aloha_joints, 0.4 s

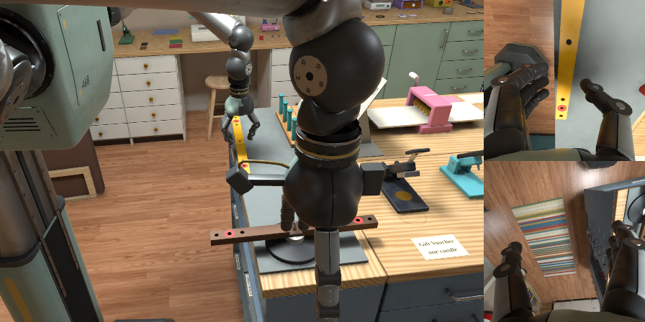R joints 145 53 -143 109 -76 26 44, 482 -381 1205, 0 -1 -100, 0 100 -1, 126, tips 0 -75 145, 23 74 147, 0 74 147, -23 74 147. L joints 95 72 -124 112 -63 -9 -48, 400 410 936, -1 0 -100, 100 9 -1, 46, tips 0 33 145, 23 -31 147, 0 -31 147, -23 -31 147. Torso joints 869. Base. Camera 401 -687 1544, 0 84 -54, 100 -1 -2
[1.665, 1.264, -2.160, 1.957, -1.101, -0.154, -0.837, 0.37, 0.000, 0.033, 0.145, 0.023, -0.031, 0.147, 0.000, -0.031, 0.147, -0.023, -0.031, 0.147, 2.537, 0.924, -2.495, 1.899, -1.331, 0.455, 0.771, 1.00, 0.000, -0.075, 0.145, 0.023, 0.074, 0.147, 0.000, 0.074, 0.147, -0.023, 0.074, 0.147, 0.869, 0.000, 0.000, 0.000]

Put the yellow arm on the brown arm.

[1.664, 1.261, -2.158, 1.962, -1.102, -0.156, -0.830, 0.37, 0.000, 0.033, 0.145, 0.023, -0.031, 0.147, 0.000, -0.031, 0.147, -0.023, -0.031, 0.147, 2.536, 0.924, -2.495, 1.898, -1.331, 0.455, 0.771, 1.00, 0.000, -0.075, 0.145, 0.023, 0.074, 0.147, 0.000, 0.074, 0.147, -0.023, 0.074, 0.147, 0.869, 0.000, 0.000, 0.000]
